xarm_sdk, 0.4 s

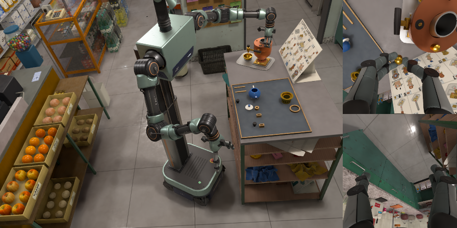R 520 -348 1144, 29 0 -96, 0 100 0, 126, tips 0 -75 146, 12 74 147, -12 74 147. L 385 691 1100, 1 1 -100, 3 100 1, 8, tips 0 13 145, 12 -13 146, -12 -12 146. Base. Camera 893 -1019 2268, -49 52 -70, 83 52 -19
right.set_servo_cartesian([520.4, -347.6, 1143.6, -179.9, 17.0, -180.0])
right.set_gripper_position(850)
right.move_thumb(0.0, -74.9, 145.6)
right.move_index(11.5, 73.7, 146.7)
right.move_middle(-11.5, 73.7, 146.7)
left.set_servo_cartesian([385.0, 691.2, 1099.8, 179.6, 0.3, 178.4])
left.set_gripper_position(55)
left.move_thumb(0.0, 12.8, 145.0)
left.move_index(11.5, -12.7, 146.4)
left.move_middle(-11.5, -12.1, 146.0)
base.move(0.0, 0.0, 0.0)

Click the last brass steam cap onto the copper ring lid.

right.set_servo_cartesian([519.8, -348.3, 1143.6, -180.0, 17.0, -180.0])
right.move_index(11.5, 73.6, 146.8)
right.move_middle(-11.5, 73.6, 146.8)
left.set_servo_cartesian([384.3, 690.4, 1100.5, 179.5, 0.3, 178.3])
left.set_gripper_position(0)
left.move_thumb(0.0, 5.5, 142.1)
left.move_index(11.5, -6.0, 144.0)
left.move_middle(-11.5, -6.9, 144.0)
base.move(-10.9, -0.7, 7.1)
